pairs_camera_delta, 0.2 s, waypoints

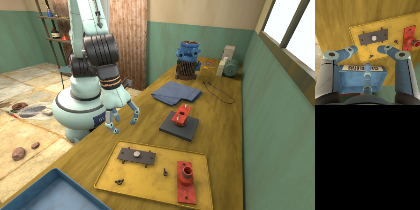R -126 64 518, 7 82 56, 64 40 -66, 55, tips 0 -35 147, 31 18 146, -31 18 146. Base. Camera 526, 4 -83 -55

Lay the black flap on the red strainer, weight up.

position x=+27 y=+37 z=+16 rotation rx=+0.2 ry=-7.1 rz=-1.0 grip=+1 thumb thumb_x=+0 thumb_y=+0 thumb_z=+0 index index_x=+0 index_y=+0 index_z=+0 middle middle_x=+0 middle_y=+0 middle_z=+0 | base forward=+0 left=+0 turn_left=+0.0
